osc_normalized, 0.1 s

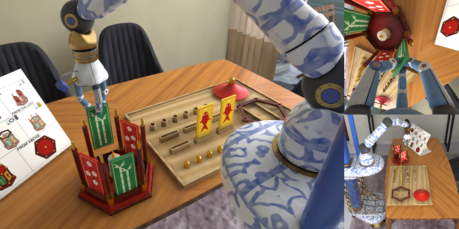R 487 345 957, -1 0 -100, 100 0 -1, 0, tips 0 -11 146, 5 5 145, -4 5 145. Base. Camera -162 483 1366, 71 -42 -57, -52 -86 -1

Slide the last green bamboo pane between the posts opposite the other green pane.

[0.000, -0.003, -0.047, -0.003, 0.003, -0.007, 0.47, 0.000, 0.000, 0.000, 0.000, 0.000, 0.000, 0.000, 0.000, 0.000, 0.000, 0.000, 0.000]
